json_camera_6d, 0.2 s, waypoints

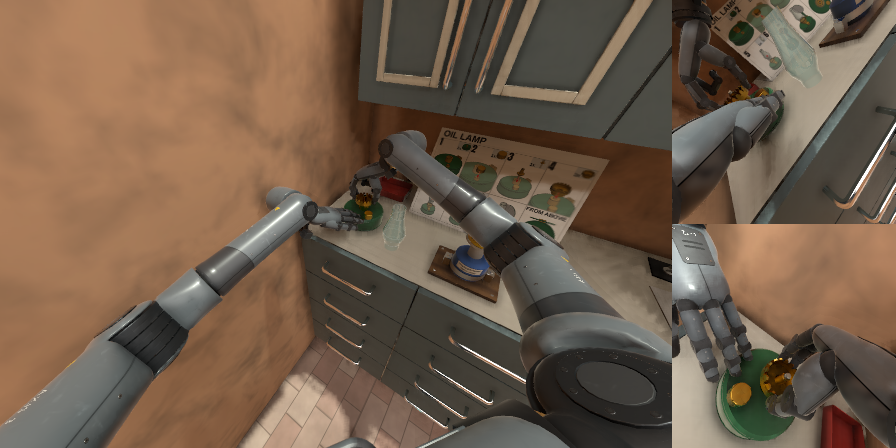R 96 -87 763, 1 75 66, -82 -36 43, 49, tips 16 15 123, 27 81 125, 6 80 124, -13 40 64. L -8 43 720, 11 69 72, -83 46 -32, 29, tips 58 -103 74, 34 -145 95, 6 -154 100, -22 -145 97. Base. Head -17 41. Camera 530, 0 -75 -66
{"right": {"position": [0.096, -0.087, 0.763], "rotation": [-0.565, 0.551, -0.614, -0.825, -0.365, 0.432], "gripper": 0.049, "thumb": [0.016, 0.015, 0.123], "index": [0.027, 0.081, 0.125], "middle": [0.006, 0.080, 0.124], "ring": [-0.013, 0.040, 0.064]}, "left": {"position": [-0.008, 0.043, 0.720], "rotation": [0.546, 0.562, -0.621, -0.831, 0.457, -0.317], "gripper": 0.029, "thumb": [0.058, -0.103, 0.074], "index": [0.034, -0.145, 0.095], "middle": [0.006, -0.154, 0.100], "ring": [-0.022, -0.145, 0.097]}, "base": [0.000, 0.000, 0.000], "head": [-0.300, 0.722]}

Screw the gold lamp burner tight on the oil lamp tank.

{"right": {"position": [0.094, -0.088, 0.767], "rotation": [-0.872, 0.321, -0.368, -0.489, -0.574, 0.657], "gripper": 0.034, "thumb": [0.021, 0.054, 0.112], "index": [0.025, 0.058, 0.121], "middle": [0.006, 0.058, 0.118], "ring": [-0.013, 0.040, 0.062]}, "left": {"position": [-0.011, 0.058, 0.729], "rotation": [0.544, 0.550, -0.634, -0.838, 0.396, -0.377], "gripper": 0.014, "thumb": [0.058, -0.104, 0.074], "index": [0.033, -0.144, 0.095], "middle": [0.006, -0.130, 0.120], "ring": [-0.022, -0.144, 0.098]}, "base": [0.000, 0.000, 0.000], "head": [-0.301, 0.722]}
